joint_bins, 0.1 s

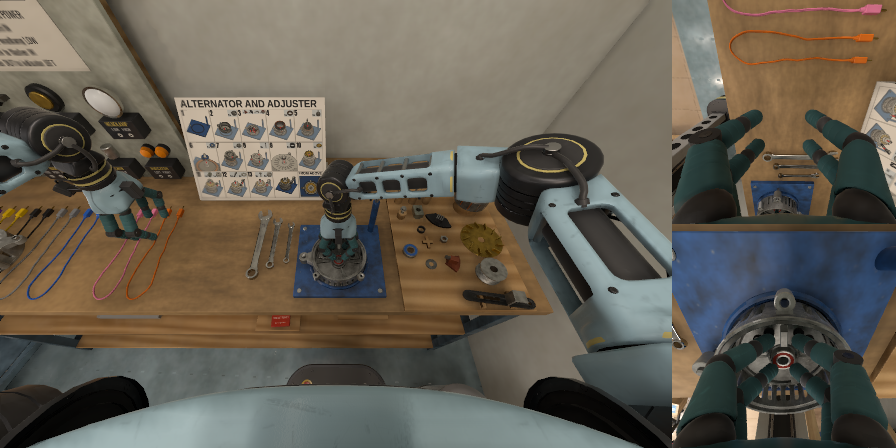R joints 90 11 -112 84 -80 72 -20, 426 -6 36, -14 -2 -99, 1 -100 2, 16, tips 19 -17 131, 19 16 131, -19 14 131, -19 -14 131. L joints 107 83 -108 106 -88 88 23, 425 417 158, 0 0 -100, 100 1 0, 44, tips 19 30 131, 19 -30 131, -19 -30 131, -19 30 131. Torso joints 741. Base. Head 0 54. Camera 126 2 579, 58 0 -81, 0 -100 0

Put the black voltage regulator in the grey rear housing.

129 129 129 129 129 129 128 36 128 128 128 128 128 128 128 128 128 128 127 128 128 128 128 128 128 128 128 99 128 128 128 128 128 128 128 128 128 128 128 128 128 128 128 128 128 128
